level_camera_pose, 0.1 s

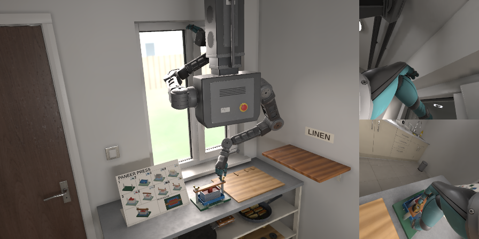R 229 842 1449, 1 100 0, -57 0 -82, 30, tips 15 16 124, 16 77 125, 7 44 74, -10 41 66. L 91 -86 1713, -72 -11 69, 29 85 44, 96, tips 15 12 123, 21 -106 124, 4 -106 125, -13 -107 122. Base. Camera 982, -2 28 96, 100 7 0
R557710612501600500443500418030t500500500i500500500m500500500r500500500 L523479678428489569529585544096t500500500i500500500m500500500r500500500 B500500500

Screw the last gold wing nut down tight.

R556711610500600500442500418031t500499500i498504500m500500499
